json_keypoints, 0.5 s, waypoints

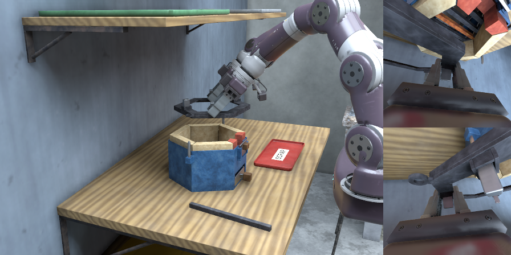R 598 -151 217, 61 27 -75, -41 91 0, 29. L 521 22 217, 60 28 -75, -41 91 1, 29. Base. Camera 77 1086 513, 42 -86 -29, -90 -44 -1
{"right": {"points": [525.1, -183.9, 306.9, 608.2, -173.7, 217.5, 588.0, -128.6, 217.4]}, "left": {"points": [449.6, -11.5, 307.5, 511.0, 44.4, 217.5, 531.4, -0.5, 217.0]}, "base": [0.0, 0.0, 0.000]}

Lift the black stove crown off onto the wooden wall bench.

{"right": {"points": [528.4, -311.1, 290.5, 609.2, -305.2, 201.5, 605.3, -285.6, 201.5]}, "left": {"points": [496.4, -125.5, 289.4, 570.6, -89.8, 200.0, 578.6, -127.9, 200.0]}}
